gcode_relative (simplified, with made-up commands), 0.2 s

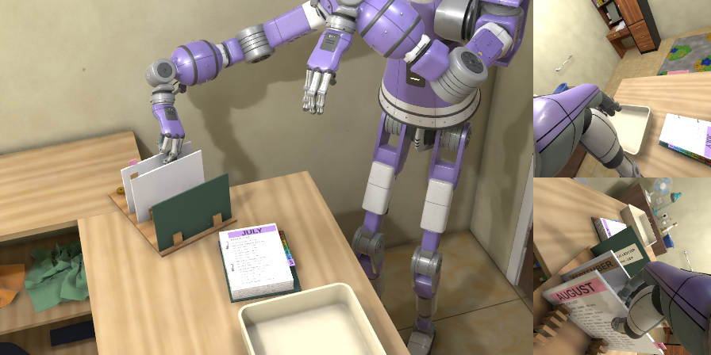R 469 -531 141, 37 -18 -91, 44 90 0, 13, tips 15 33 124, 24 61 125, 6 61 125, -10 40 66. L 480 -66 475, 0 0 -100, -100 0 0, 96, tips 15 12 123, 21 -106 124, 4 -106 125, -13 -107 122. Base. Camera 1766 554 1378, -67 -40 -62, -49 87 -4

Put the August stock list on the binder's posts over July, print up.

T1 G91 G1 X0.0 Y0.0 Z0.0 A0.0 B0.0 C0.0 S9.0
T1 M100 (thumb) 0.1 1.9 0.9
T1 M100 (index) 0.0 -4.0 0.0
T1 M100 (middle) 0.0 -4.0 0.0
